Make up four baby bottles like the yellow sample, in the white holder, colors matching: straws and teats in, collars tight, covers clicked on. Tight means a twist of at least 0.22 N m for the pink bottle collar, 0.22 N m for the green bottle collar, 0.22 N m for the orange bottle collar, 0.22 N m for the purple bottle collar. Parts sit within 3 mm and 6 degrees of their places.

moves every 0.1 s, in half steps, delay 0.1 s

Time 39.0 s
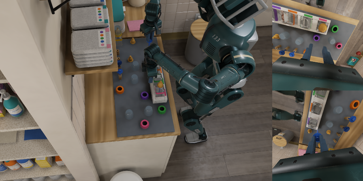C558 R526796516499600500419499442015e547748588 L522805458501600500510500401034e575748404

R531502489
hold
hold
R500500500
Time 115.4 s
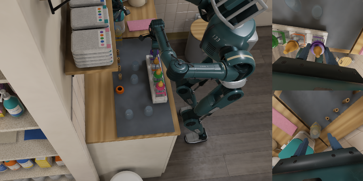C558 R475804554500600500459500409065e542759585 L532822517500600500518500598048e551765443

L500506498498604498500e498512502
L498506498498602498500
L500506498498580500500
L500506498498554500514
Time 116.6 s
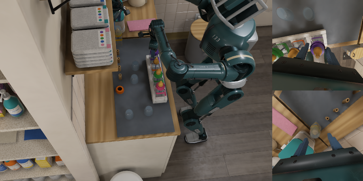C558 R475804554500600500459500409065e542759585 L532823516501600500510500599057e550765443

L500498500500390500500
L500500500500388500500e504482500
L500500500498388500500
L500500500498388500500
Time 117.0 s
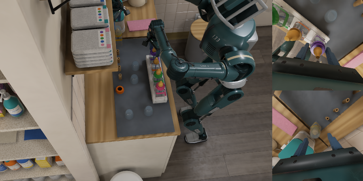C558 R475804554500600500459500409065e542759585 L532822516501600500433501574057e551762443

L500500500500390500500
L500500500500394502500e504484500
L500500500500416502500
L500500500500444500481
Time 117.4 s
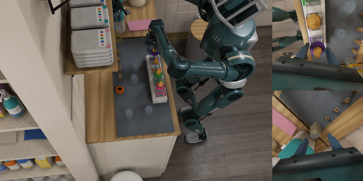C558 R475804554500600500459500409065e542759585 L532822516500600500400500509057e552759444

L500500500500468498500
L500500500500482500500
L500500500500492500500
hold
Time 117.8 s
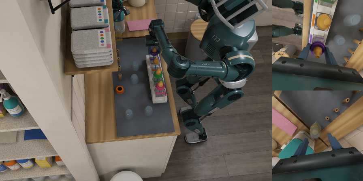C558 R475804554500600500459500409065e542759585 L532823516501600500400501493048e552759444

hold
hold
hold
L500500500500546500500e500500498
L500500500500592500500
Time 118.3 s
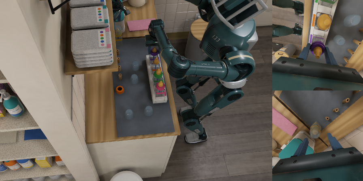C558 R475804554500600500459500409065e542759585 L532823516501600500400501505048e552759444

L500500500500610500500
L500500500500612500500e496516500
L500500500500612500500
L500500500500612500500e498510498
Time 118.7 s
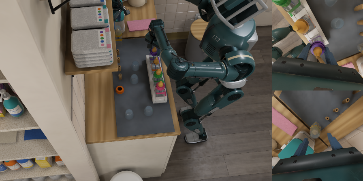C558 R475804554500600500459500409065e542759585 L532823517501600500436501577048e551763443

L500502500500612498500
L500502500500610498500
L500502498500610500500e498510500
L502502498500612500500
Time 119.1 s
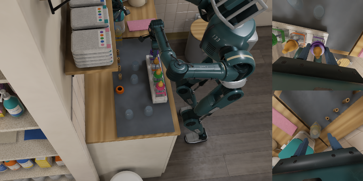C558 R475804554500600500459500409065e542759585 L532823517501600500514500599048e550765443

L500502500500612498500e498510502
L500502500498606498500
L500502500498584500500
L500502498500556500514
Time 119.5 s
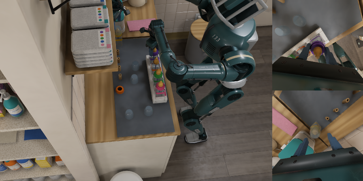C558 R475804554500600500459500409065e542759585 L532823517500600500578500563048e550768443

L500500498500532498509
hold
L502500502500464500500e502488502
L500500500498416502500
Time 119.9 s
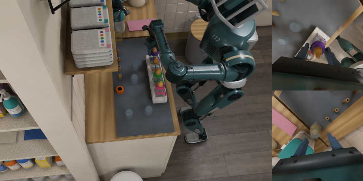C558 R475804554500600500459500409065e542759585 L532823516501600500580499560057e550767443

L500500500498394502500
L500500500500390500500e502488498
L500500500500390500500
L500498500500388502500
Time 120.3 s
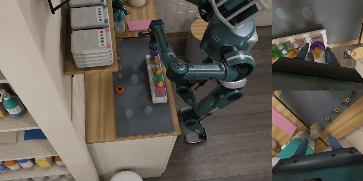C558 R475804554500600500459500409065e542759585 L532823516501600500512500599057e550765443

L500500500500390502500e502488500
L500500500500390500500
L500500500500390500500
L500500500500390500500e504482502
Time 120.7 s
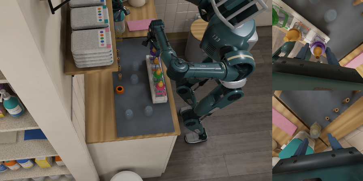C558 R475804554500600500459500409065e542759585 L532823516501600500435501576057e551763443

L500500500500390500500
L500498500500390500500
L500500500500392500500
L498500500498390500500e504482504
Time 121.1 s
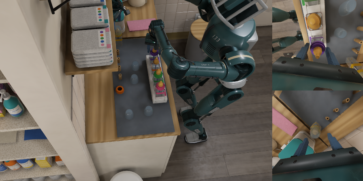C558 R475804554500600500459500409065e542759585 L532823516501600500400501505057e551760443

L500500500498390500500
L500500500500390502500
L500500500500390502500e506480503
L500498500500390500500
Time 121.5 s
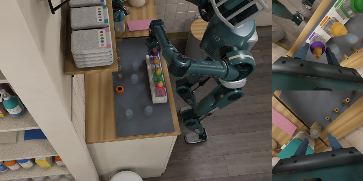C558 R475804554500600500459500409065e542759585 L532823516501600500428500430057e552756444

L500498502500392500500e507478507
L500500500500392500500
L500500500500390500500
L500500500500390500500e507476507
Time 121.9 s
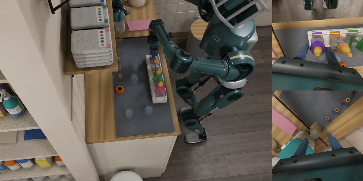C558 R475804554500600500459500409065e542760585 L532823516501600500502500400057e554752446

L500500500500390500500
L500500500500396502500
L500500500500418500500e507482507
L500500500500446500481
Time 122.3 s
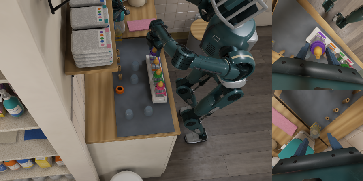C558 R475804554500600500459500409065e542759585 L532823516501600500568499427057e555747447

L500500500500468500500
L502500500500482500500
L500500500500492500500
hold
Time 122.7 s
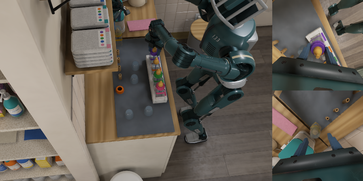C558 R475804554500600500459500409065e542759585 L532823516501600500580499439047e556746448

L500500500500500500500
hold
L500500500500508500500
L500500500500546500500
L500500500500588500500e493518493
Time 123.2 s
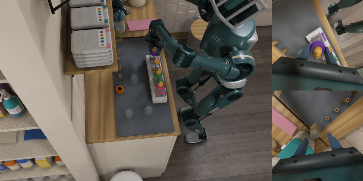C558 R475804554500600500459500409065e542759585 L532823516501600500570499429047e555747447

L500500500500608498500
L500500500500610498500e493522491
L500500500500612500500
L502500500500612500500
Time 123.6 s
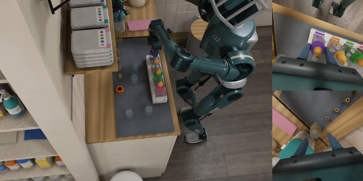C558 R475804554500600500459500409065e542760585 L532823517501600500497500400047e554752446

L500502500500612498500e492522495
L500502498500612498500
L500500498500612500500e494518497
L500502498500612500500
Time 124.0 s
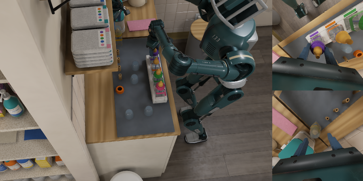C558 R475804554500600500459500409065e542759585 L532823517501600500424501435047e552756444

L500502500498610500500e496516500
L500502500498610500500
L500502498498612500500e496516498
L500502498500612498500
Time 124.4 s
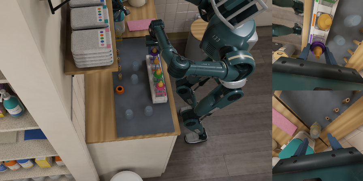C558 R475804554500600500459500409065e542759585 L532823517501600500401501513047e551760444

L500502498500612498500e498510496
L500502498500612500500
L500502498500612500500
L500502500498612500500e498512502
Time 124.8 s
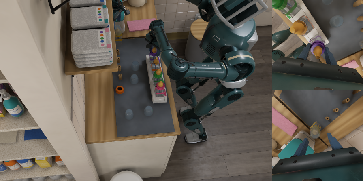C558 R475804554500600500459500409065e542759585 L532823517500600500443500582047e551764443

L500502500498610500500
L500502500498608500500
L500502498500590498500e498508500
L498502498500566498500
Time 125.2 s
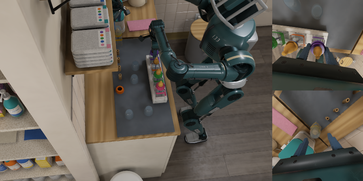C558 R475804554500600500459500409065e542759585 L532823517501600500515500599047e550766443

L500502500498546500500
L500502500498534500500
L500502500500530500500
L500502498500528500500
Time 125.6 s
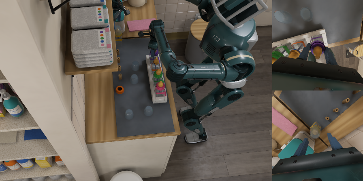C558 R475804554500600500459500409065e542759585 L532823517501600500543500590047e550767443

L500502500500528500500
L500502500498528500500
L500502500498528500500
L498502500500528500500e500498502
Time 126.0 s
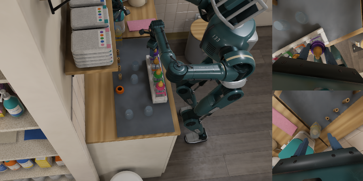C558 R475804554500600500459500409065e542759585 L532823517501600500561500580047e550768443

L498502500500528500500
L500500500500496500500
hold
hold
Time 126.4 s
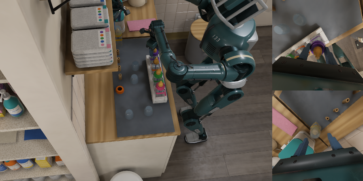C558 R475804554500600500459500409065e542759585 L532823517501600500563499578047e550767443

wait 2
L500498500500500500515
L500496500500500500511
L500494500
L500490500500500500506
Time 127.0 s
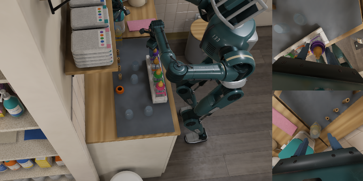C558 R475804554500600500459500409065e542759585 L532823516501600500563499578058e550767443

L500472500500492500500
L498450500500484500500
L491434491500474500500
L478430480500464500500
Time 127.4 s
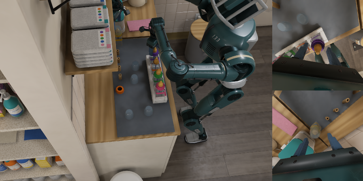C558 R475804554500600500459500409065e542759585 L531815516501600500556499583064e551763442

L456450458500454500500
L435480438500448500500
L424510427500444500500e507502464
L424528427500440500500e505508470
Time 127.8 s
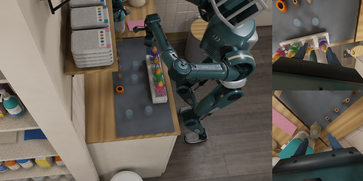C558 R475804554500600500459500409065e542759585 L520807506501600500524499597064e553760436

L428538431498438500500
L430546433498438500500
L430552433500438500500
L430554433500438502500
